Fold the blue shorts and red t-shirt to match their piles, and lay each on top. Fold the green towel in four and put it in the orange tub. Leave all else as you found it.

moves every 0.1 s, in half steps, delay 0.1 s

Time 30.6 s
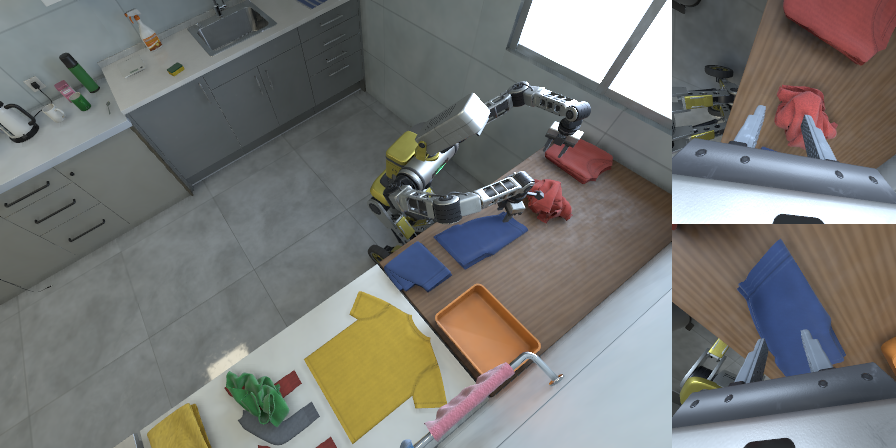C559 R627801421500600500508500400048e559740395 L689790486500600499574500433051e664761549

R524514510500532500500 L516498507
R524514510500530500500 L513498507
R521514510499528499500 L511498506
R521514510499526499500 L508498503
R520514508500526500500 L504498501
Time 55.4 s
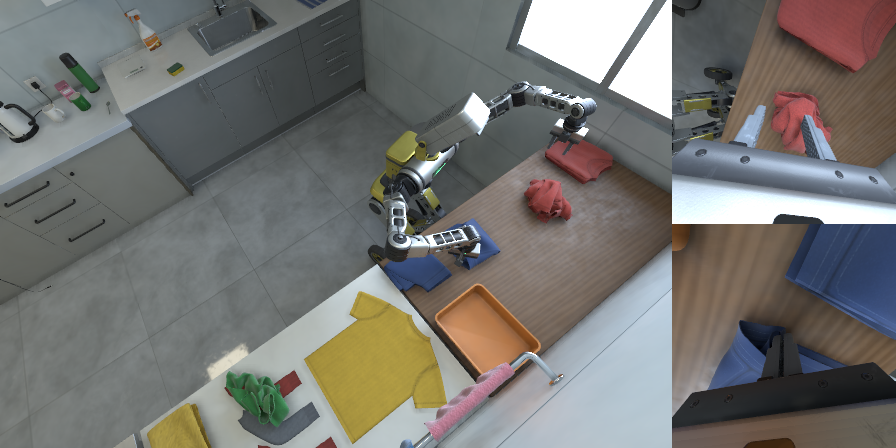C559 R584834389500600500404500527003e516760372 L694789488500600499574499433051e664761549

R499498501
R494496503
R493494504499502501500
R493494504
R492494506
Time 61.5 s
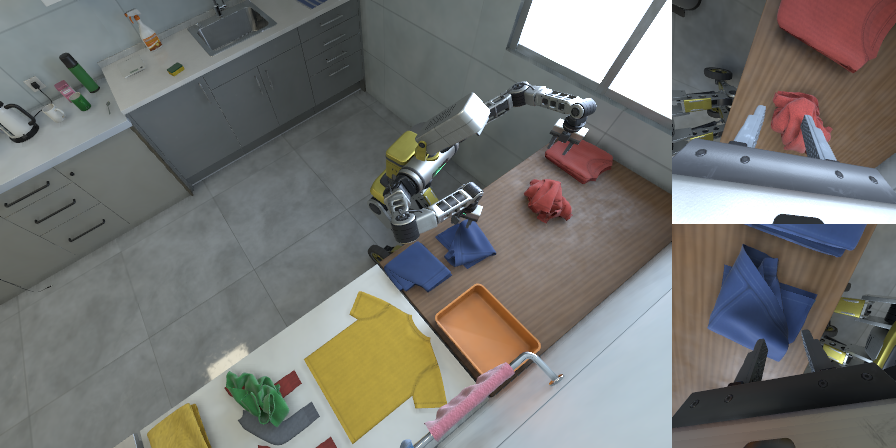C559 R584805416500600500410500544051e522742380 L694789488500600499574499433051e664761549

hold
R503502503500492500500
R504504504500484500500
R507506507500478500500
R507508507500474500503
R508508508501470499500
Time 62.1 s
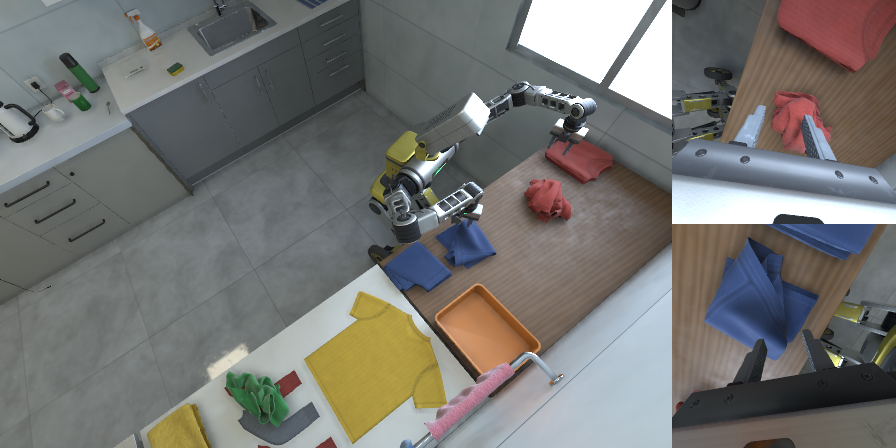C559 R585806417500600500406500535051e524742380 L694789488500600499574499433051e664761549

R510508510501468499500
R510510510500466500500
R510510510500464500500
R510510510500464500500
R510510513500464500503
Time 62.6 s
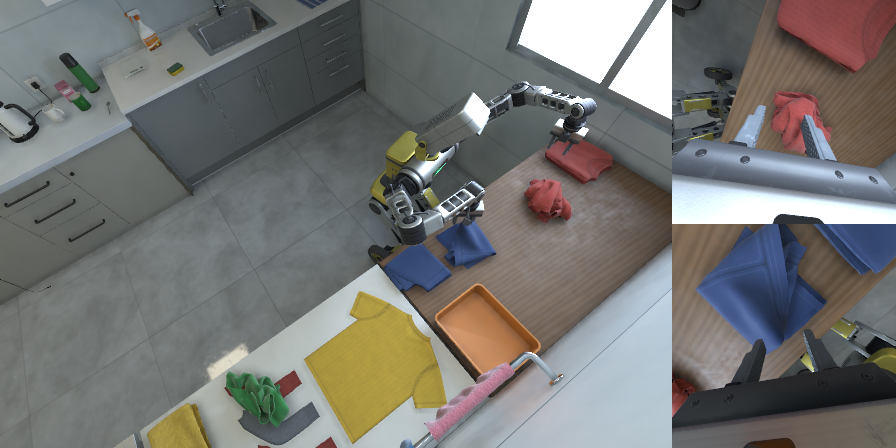C559 R588809420500600500400500505054e528745379 L694789488500600499574499433051e664761549

R510512513500464500500
R510512510500464500500
R510512510500466500500
R510512510500468500500e516504501
R508514508501470499500e513504501
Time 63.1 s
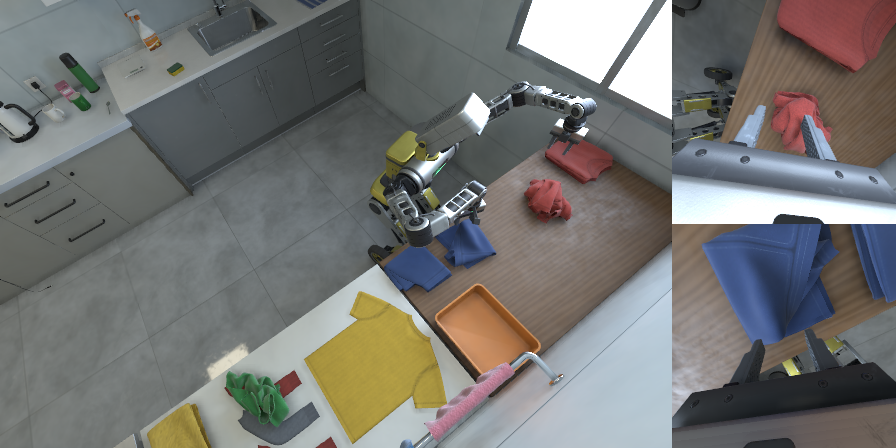C559 R590812423500600500404500471057e534747378 L694789488500600499574499433051e664761548

R507514507501474499503
R506514508500478500500
R504516507500482500500
R504516504500488500500
R501516501500492500500
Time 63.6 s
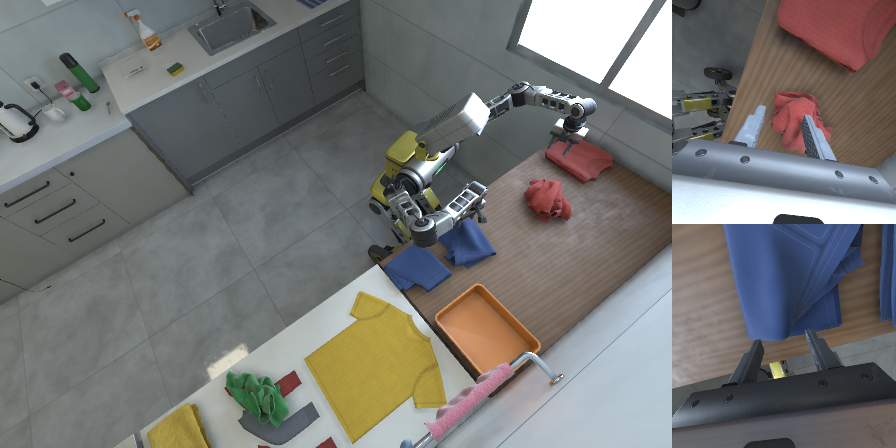C559 R592816425500600500414500450060e538749378 L694789488500600499574499433051e664761548

R501518501
R500522500
R500528500
R500530500
R500530500
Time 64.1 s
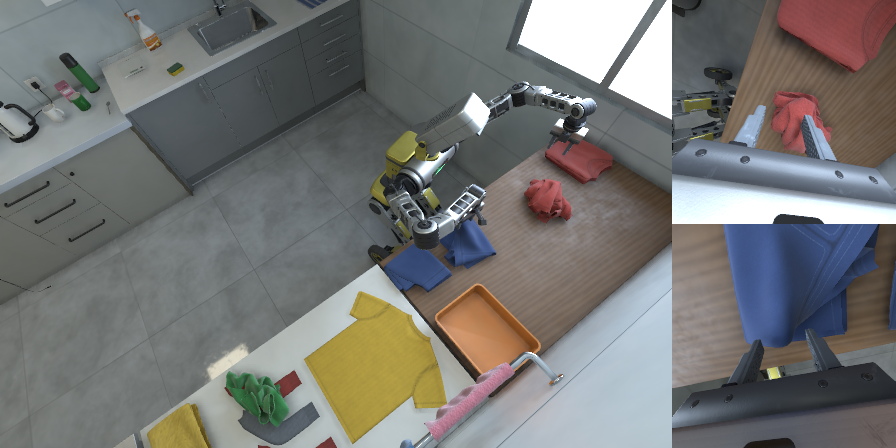C559 R593821425500600500415500447060e540751378 L694789488500600499574499433051e664761548

R500528500
R500524500
R500518500
R500510500
hold
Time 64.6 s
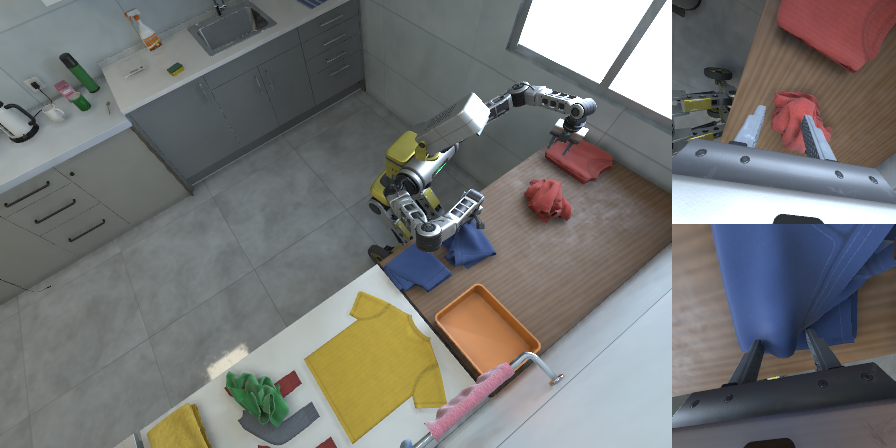C559 R593828425500600500415500447060e542754377 L694789488500600499574499433051e664761548

hold
hold
R499500499500500500497
R497500497
R497500497500500500497
R496500499
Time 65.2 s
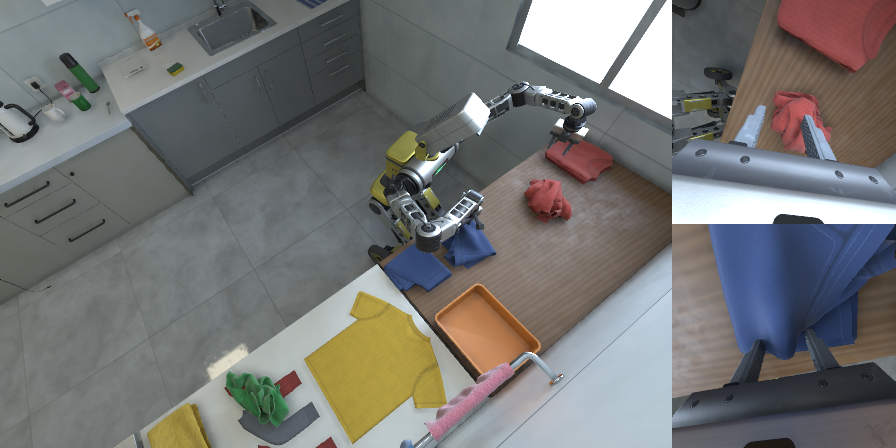C559 R592829425500600500415500447054e542755377 L694789488500600499574499433051e664761548

R496500499500500500497
hold
R497500497500500500497
hold
R496500499500500500497
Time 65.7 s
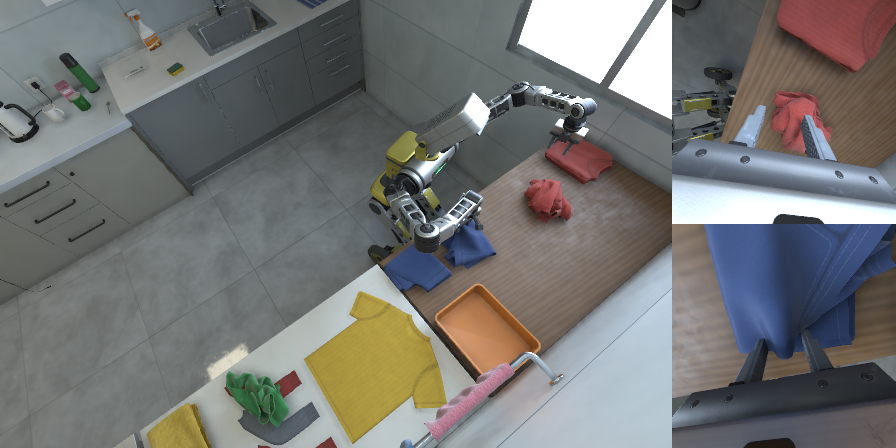C559 R592829424500600500415500447048e541755376 L694789488500600499574499433051e664761548

R496500499
R499500499500500500497
hold
R500500500500500500497
hold
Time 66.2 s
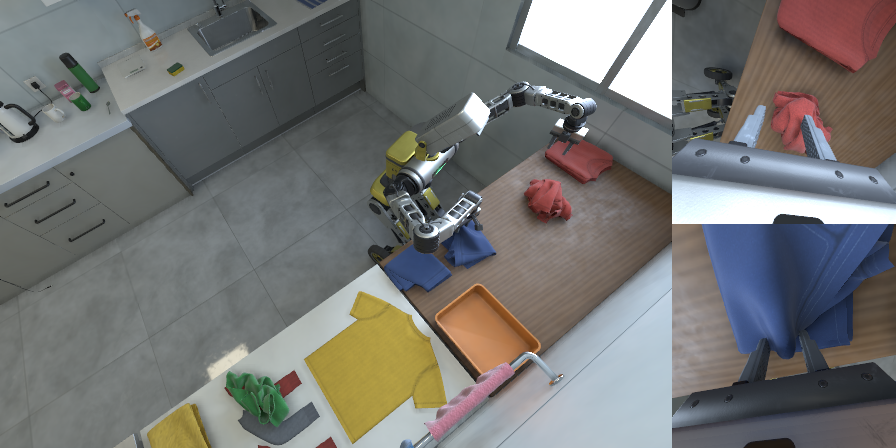C559 R591829424500600500415500447039e540755376 L694789488500600499574499433051e664761548

R500500500500500500497
hold
R500500500500500500497
hold
R500500500500500500497
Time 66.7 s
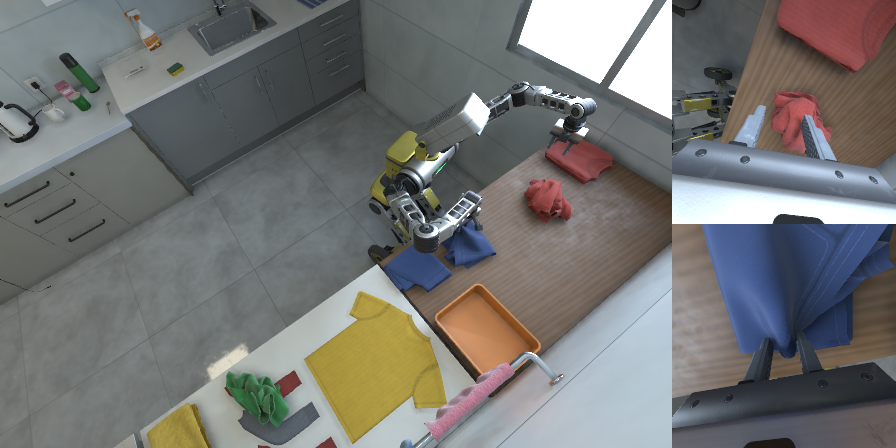C559 R591829424500600500415500447033e540755376 L694789488500600499574499433051e664761548

hold
R500500500500500500497
hold
R500500500500500500497
hold
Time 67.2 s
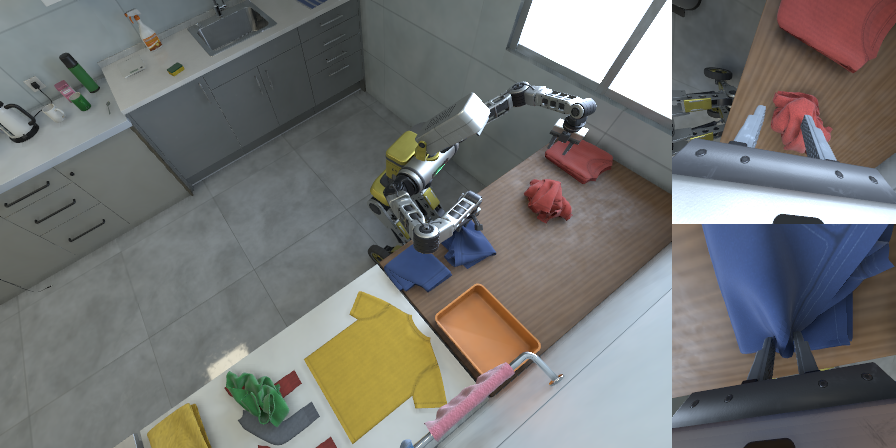C559 R591829424500600500415500447024e540755376 L694789488500600499574499433051e664761548

R500500500500500500497
hold
R500500500500500500497
hold
R500500500500500500497
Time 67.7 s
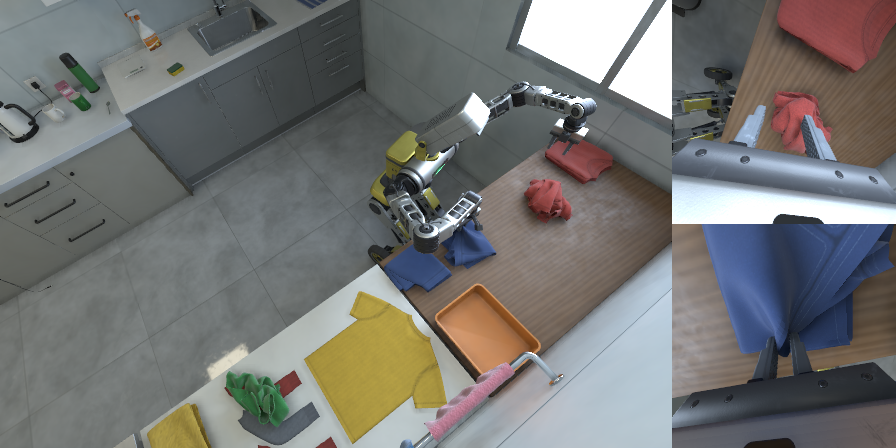C559 R591829424500600500415500447018e540755376 L694789488500600499574499433051e664761548

R500498500
R500492500500500500497
R501486499
R500482497500500500497
R500480497
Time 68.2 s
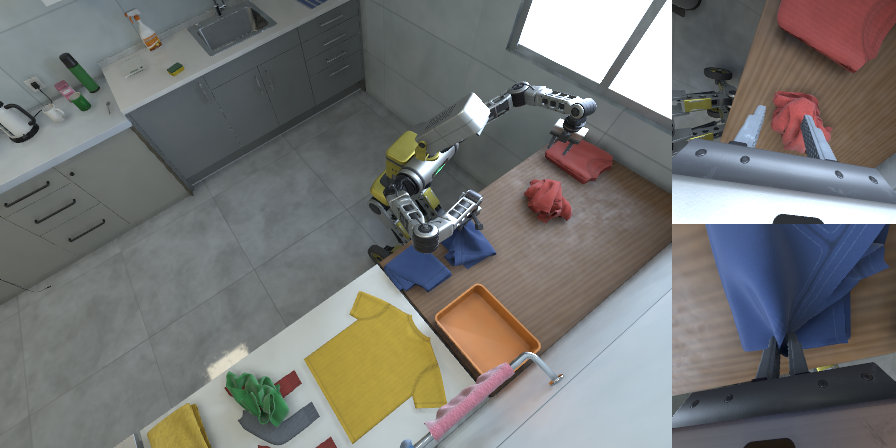C559 R591827424500600500415500447009e539754376 L694789488500600499574499433051e664761548

R499478499500502500497
R499478499
R499480499
R500482497499500501500
R500484494497500503500
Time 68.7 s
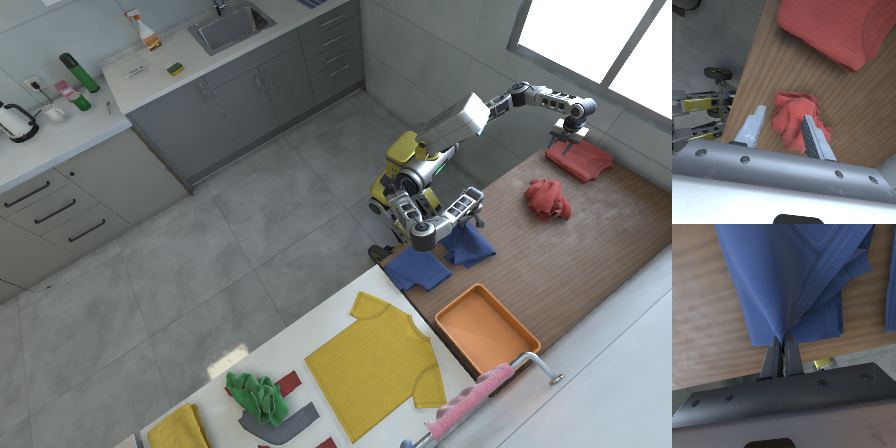C559 R591821423500600500415500447005e537752377 L694789488500600499574499433051e664761548

R499486493497500506507
R496486490494500508500
R493486490490500513500
R494488489490500516500
R493488487490500516500e518482516
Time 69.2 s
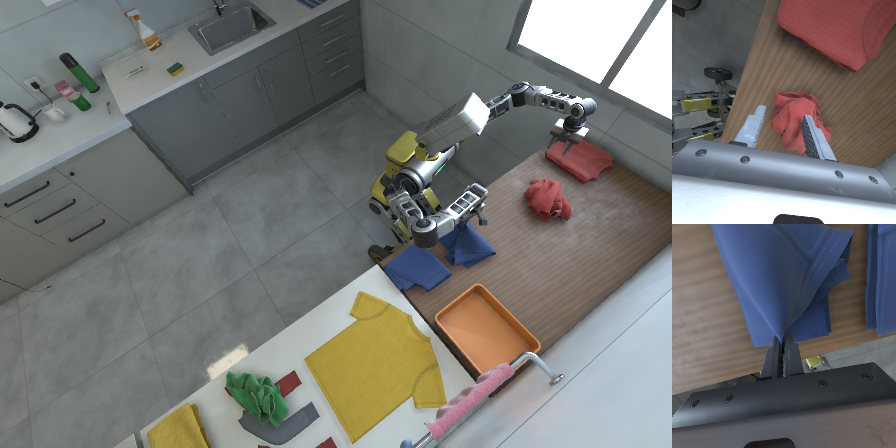C559 R590817421494600496415492448005e539749378 L694789488500600499574499433051e664761548

R493490487490500516500e518482516
R493490487489500514500
R494492489492500511500
R496494493494500508500
R499498496497500506500
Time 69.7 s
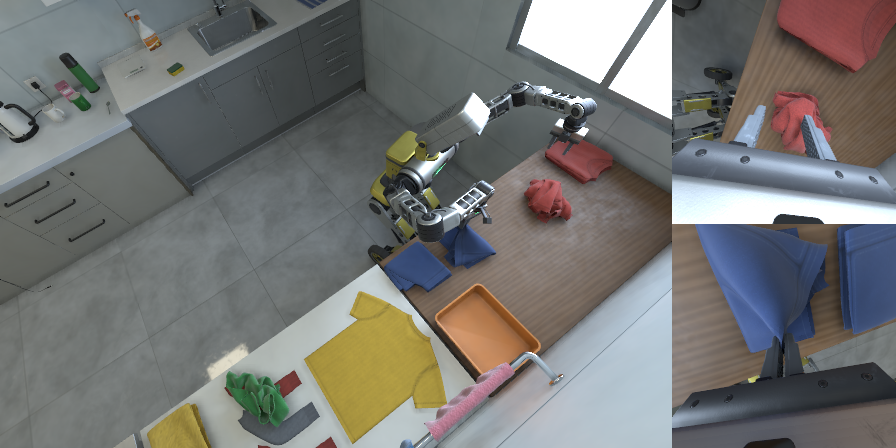C559 R588814418480597487417476449005e543746382 L694789488500600499574499433051e664761548

hold
hold
hold
R500500494500494500500
R501502487499490501500
R503502480499486501500
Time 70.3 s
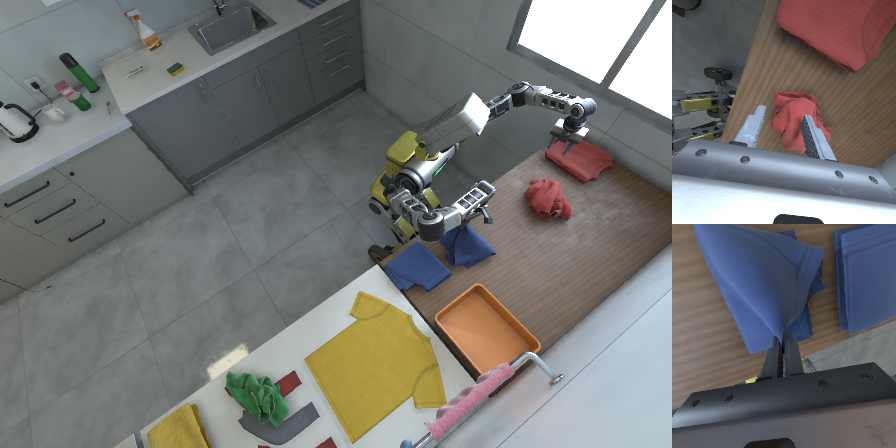C559 R588814417478597485419474448005e544746382 L694789488500600499574499433051e664761548

R504502476497484500500
R504502473497482500500
R504502470497482503500
R504502470497480503500
R503504472499480501500
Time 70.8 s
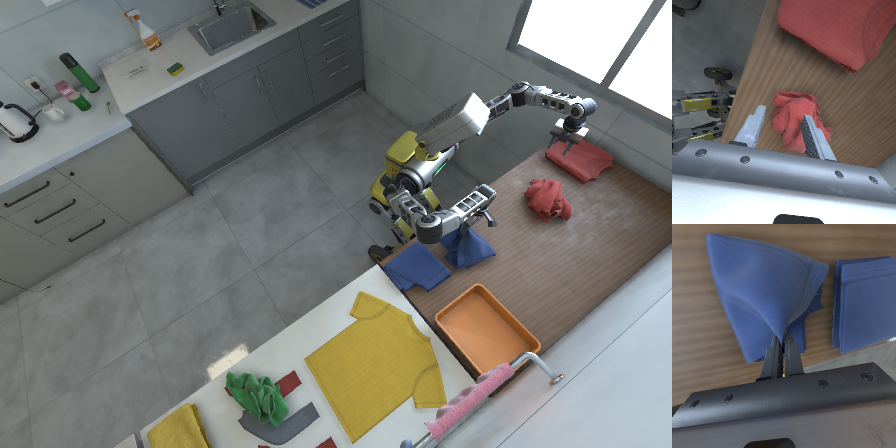C559 R589815411480596481427472438005e542748380 L694789488500600499574499433051e664761548

R501504473499480501500
R501504476496482501500
R499504482496482501500
R494504486499484501500
R492506489500486500500
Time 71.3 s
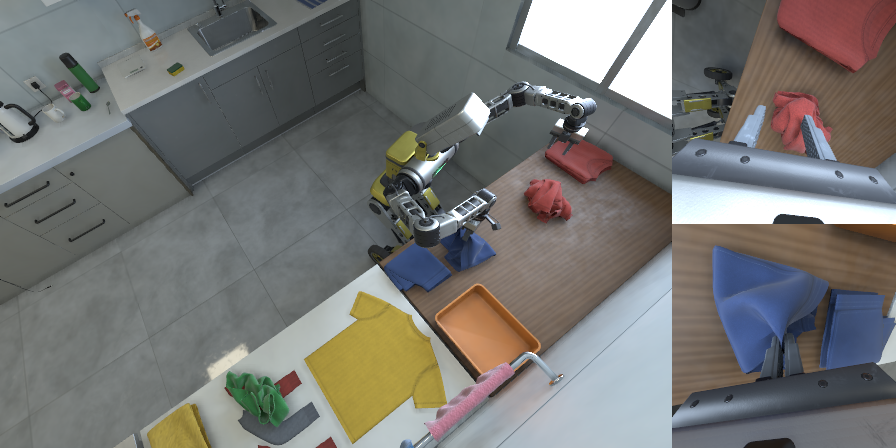C559 R589816404482595475441469426005e540749379 L694789488500600499574499433051e664761548

R490508493499486501500
R487510496499486501500
R487510496499486501500
R486512497499486501500
R486514497499488501500
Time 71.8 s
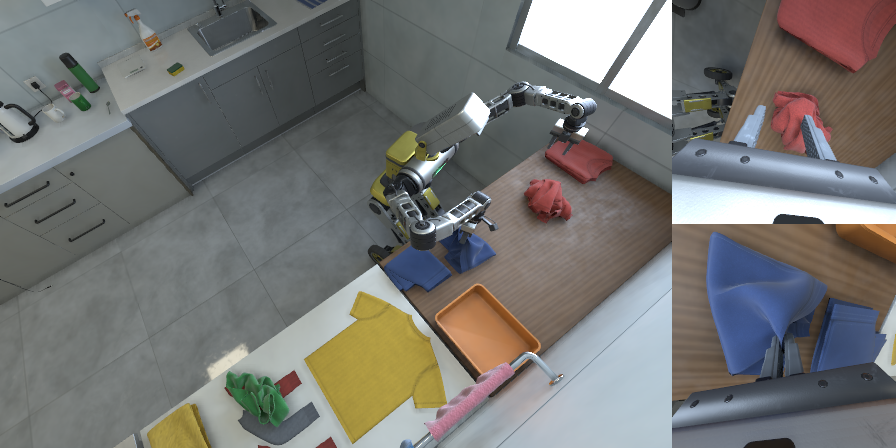C559 R587818402484595472450468419005e537751377 L694789488500600499574499433051e664761548

R484514499499488501500
R484514499500488500500
R484514499499490499500
R486514497497490500500
R489512500499490501500
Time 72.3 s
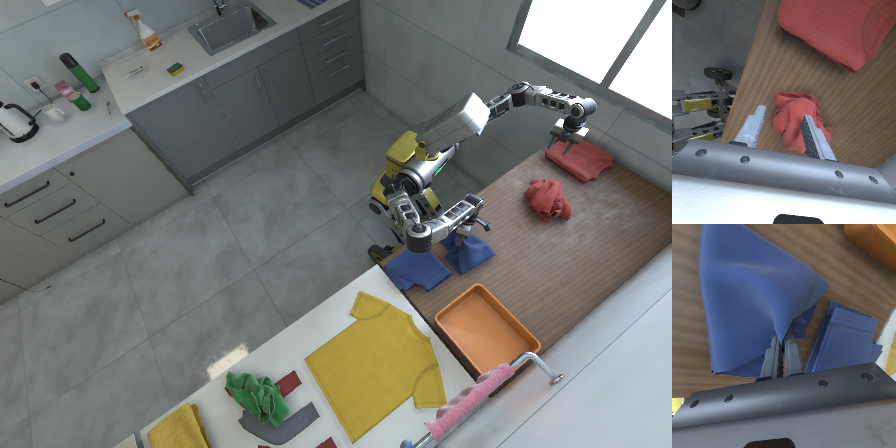C559 R582822401488594469461467414005e533753375 L694789488500600499574499433051e664761548

R489510500500492500500
R490508499500494500500
R493506499499496501500
R496504501
R499502501500498500500
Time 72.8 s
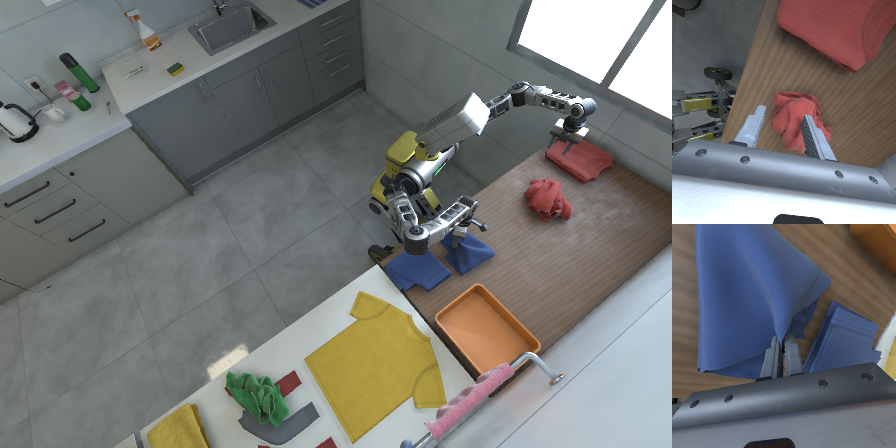C559 R580825401490594468467466412005e532754375 L694789488500600499574499433051e664761548

hold
hold
R500502500499506501500e507492504
R500506503499510501500
R501510504499514501500
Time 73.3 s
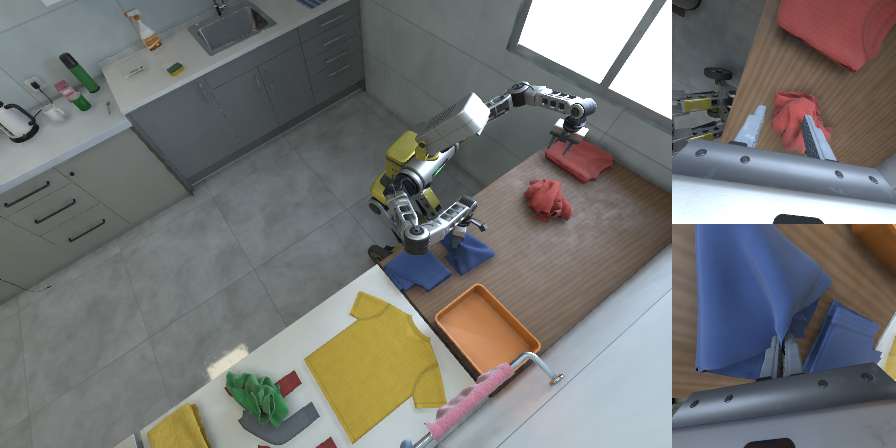C559 R579825401489594467466466412005e532754375 L694789488500600499574499433051e664761548

R500512506497516503500
R500512506496516501500
R499512504497516500500
R500510503499516501500
R500510503500516500500
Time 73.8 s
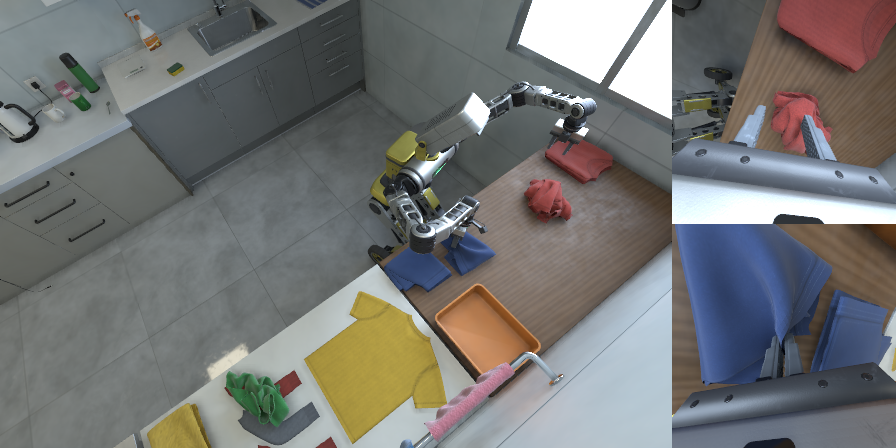C559 R580828402484593467456463418005e537754376 L694789488500600499574499433051e664761548

R500508503503514497500
R499508501507514496500
R499508501511512492500
R500508503516512487500
R500508503521512484500
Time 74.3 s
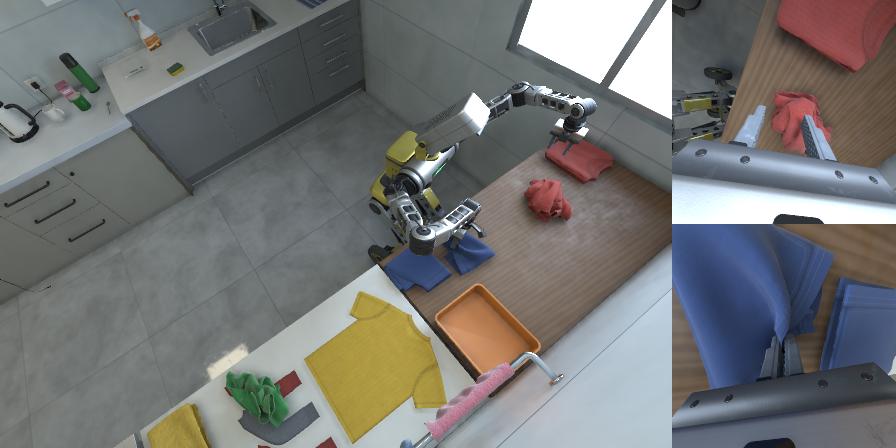C559 R579830403482595474443468424005e536756374 L694789488500600499574499433051e664761548

R500508503523512483500
R500506503523510483500
R500506503521508484500
R500506503518508487500
R500506503513506490500
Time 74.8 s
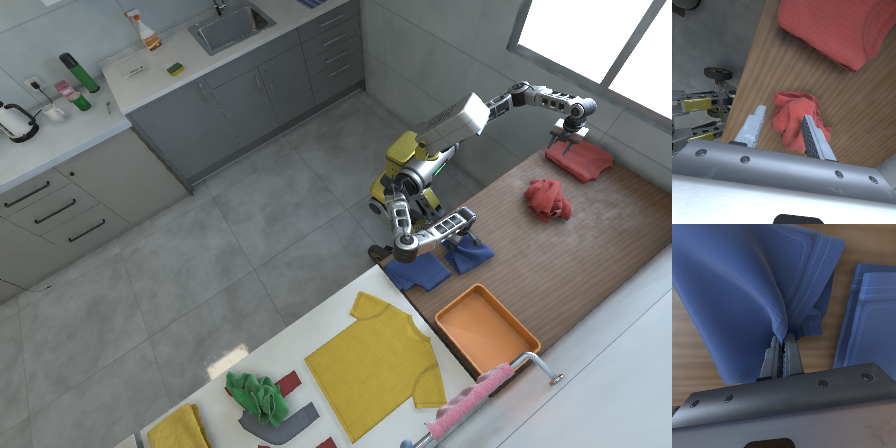C559 R580832403495600494432492427005e521762371 L694789488500600499574499433051e664761548

hold
R500502500503500497500
R500502500
hold
R500502500499500501510
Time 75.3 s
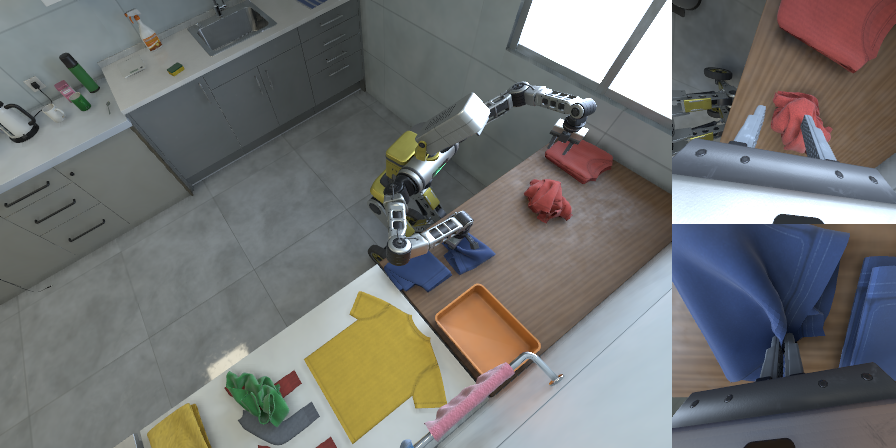C559 R580832404500600500430500428005e517765371 L694789488500600499574499433051e664761549

R499502499499500501505
R496502496500500500505
R494502494
R496500496500500500511
R496500496
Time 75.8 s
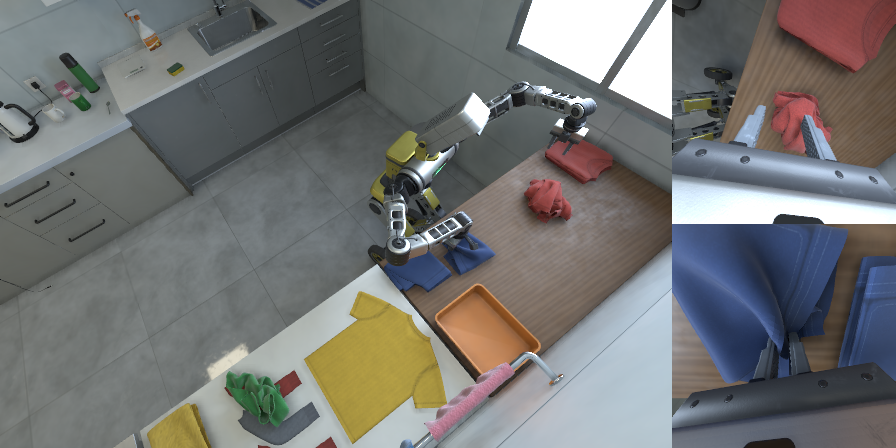C559 R579832403500600500430500429016e516765371 L694789488500600499574499433051e664761548

R496500496500500500506
R496500496
R496500496500500500505
R496500496
R496500496500500500506
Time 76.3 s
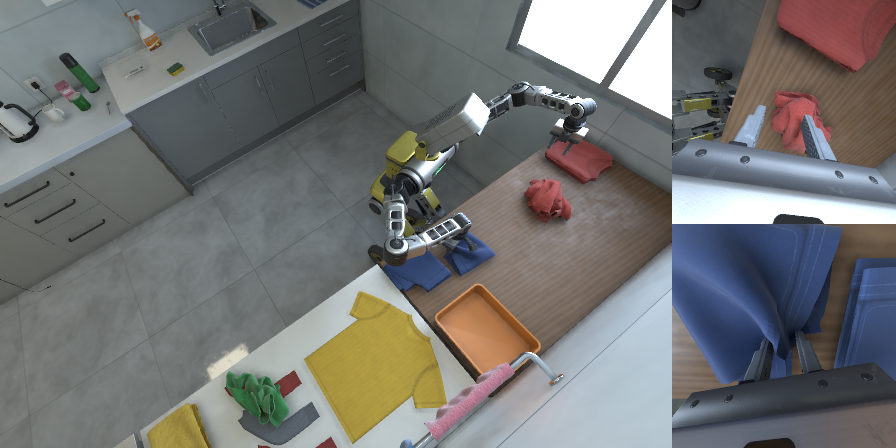C559 R578832402500600500430500429032e514765371 L694789488500600499574499433051e664761548

R496500496
R496500496500500500505
R494500494
R496500496
R497500497
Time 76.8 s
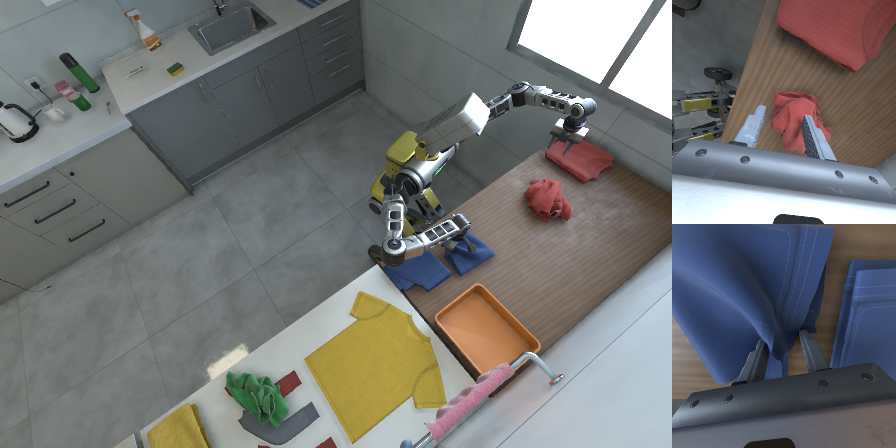C559 R577832401500600500430500429043e512766371 L694789488500600499574499433051e664761548

hold
hold
hold
R500494500
R499486499e499488504
R499480499
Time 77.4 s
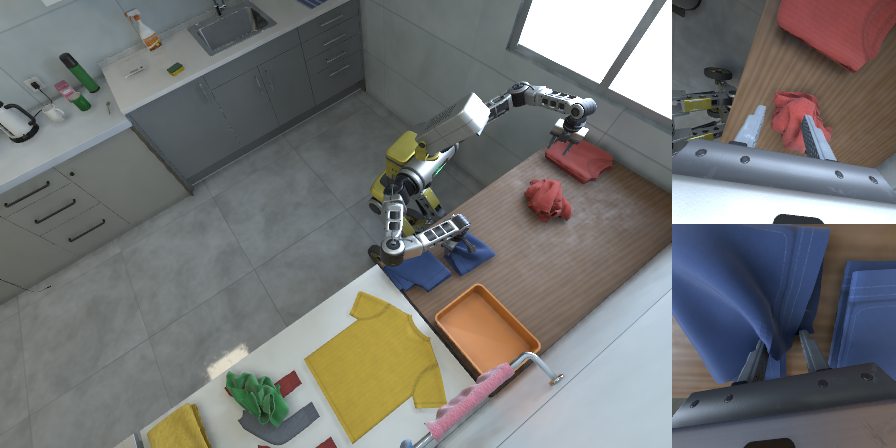C559 R576831400500600500430500429043e511766371 L694789488500600499574499433051e664761548

R499478499
R497476497
R497474497
R497474500
R500474500
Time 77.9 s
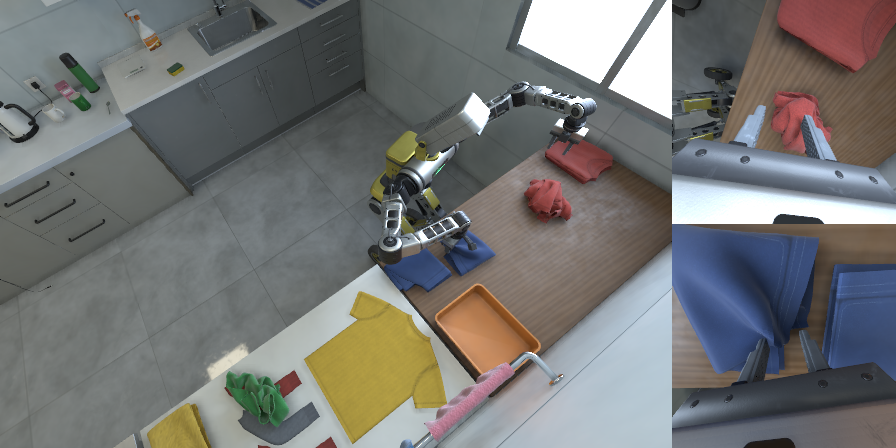C559 R576825400500600500430500429043e509763372 L694789488500600499574499433051e664761548

R506472500
R511472500499502501507
R518470501500504500500
R525468503500506500506
R533466504501508501500
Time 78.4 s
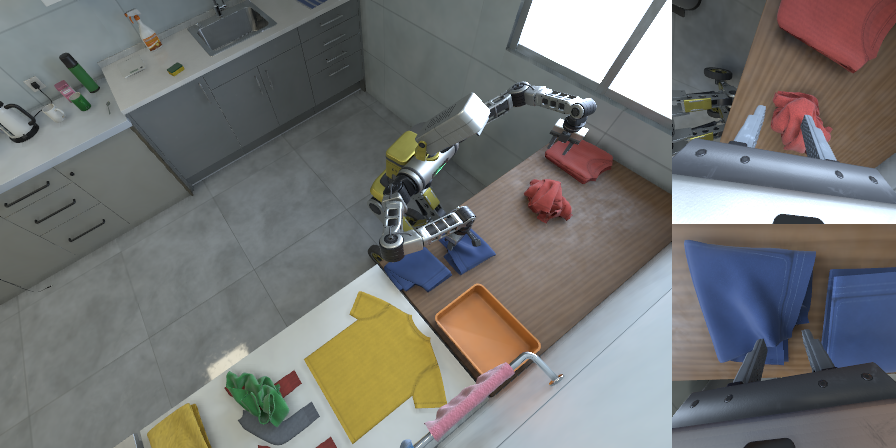C559 R579817400500600500428500430056e511760372 L694789488500600499574499433051e664761548

R540464506501510501508
R544464504500510500500
R544466504499510499507e542470511
R544468504500510500500e541470513
R544470504500510500506
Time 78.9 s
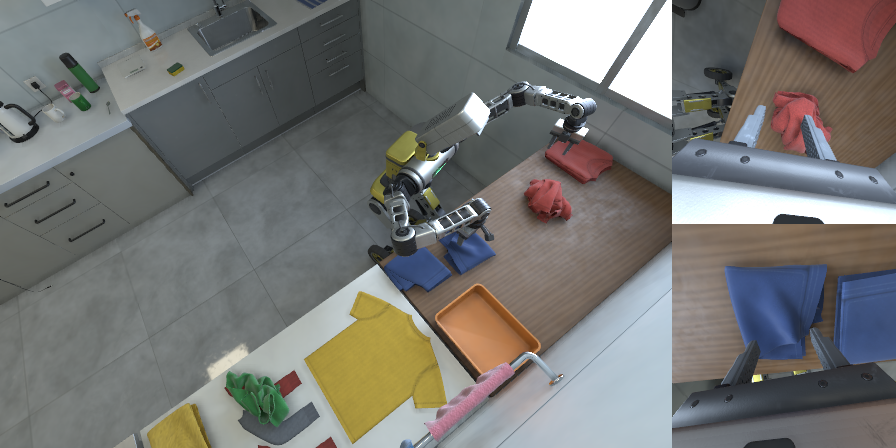C559 R590808401500600500422500437071e522753374 L694789488500600499574499433051e664761548

R541472504500510500500
R535474504500510500503
R528480503
R521486501500504500500
R510492501
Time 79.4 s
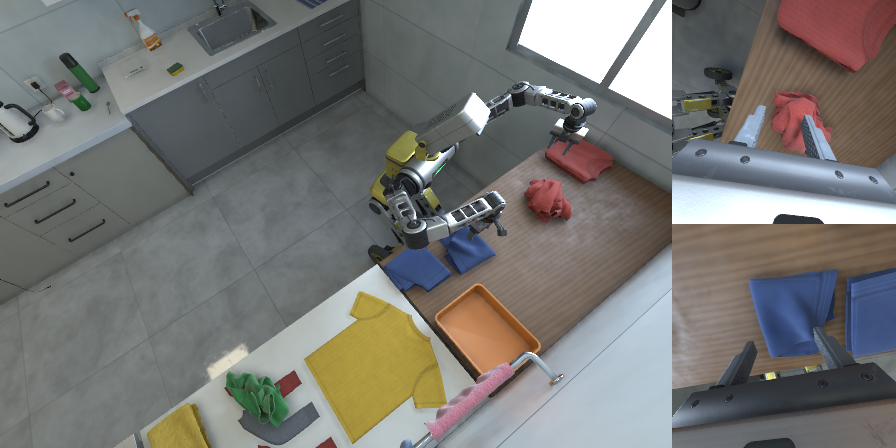C559 R599801402499600500418499443080e531748377 L694789488500600499574499433051e664761549

hold
R500500500
hold
R500502500499500499496
R503512503499502501500
R506524508497502503493
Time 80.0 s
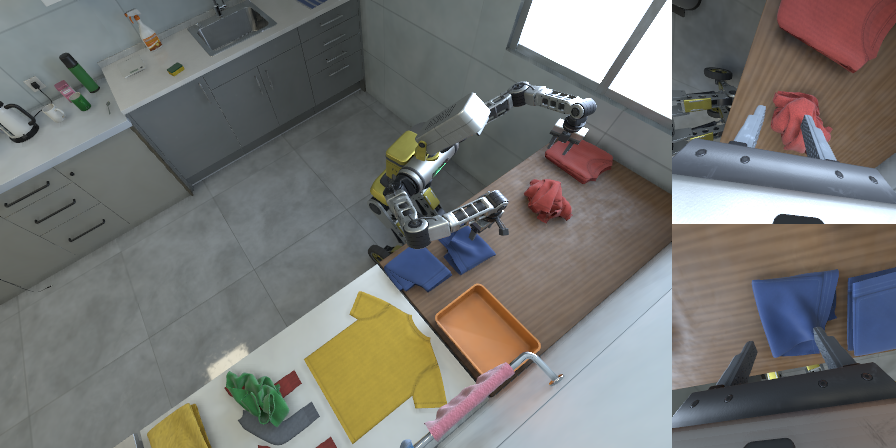C559 R600800403500600500417500444076e532748378 L694789488500600499574499433051e664761549

R510532513496500507500
R511530514494500508493
R513528516494500508500
R514534517494500506493
R514540517494500506500
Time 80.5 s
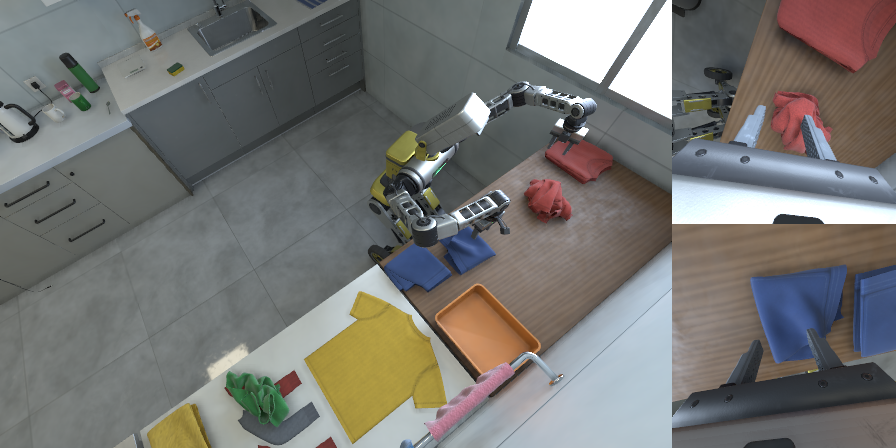C559 R602808406494600496417492444062e540748379 L694789488500600499574499433051e664761549

R513542516494500508495
R510542516494500508500
R508542511494500506500
R506540508497500503500
R504536504
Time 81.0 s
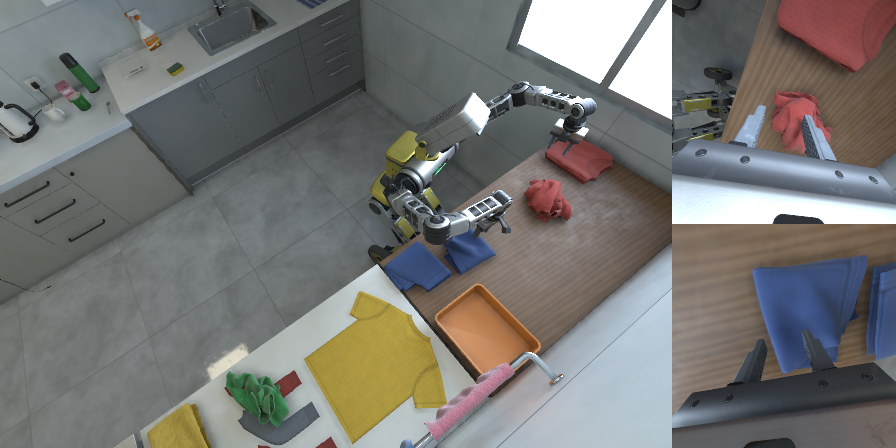C559 R605818410487599491418484445050e550751382 L694789488500600499574499433051e664761549

R501534501499500501500
R500532500499500501497
R500530500500500500500
R499530499
R499528499
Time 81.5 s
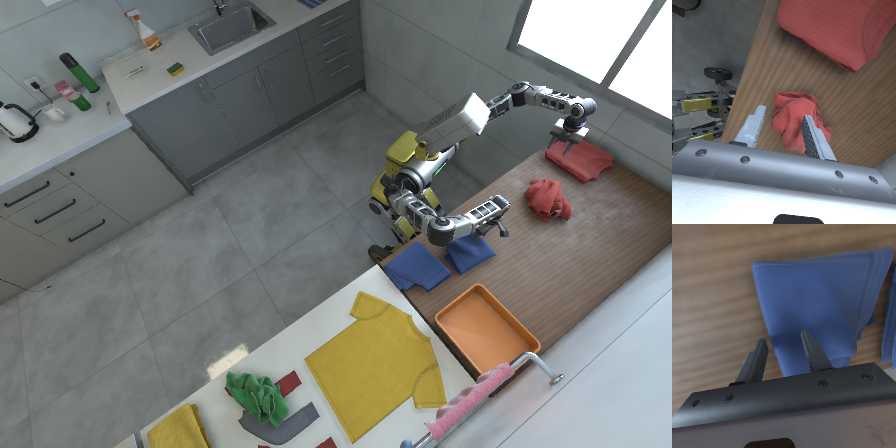C559 R606828410486598490418482445047e554755381 L694789488500600499574499433051e664761549

R499526499
R497524500
R500520500
R500512500
R500508500
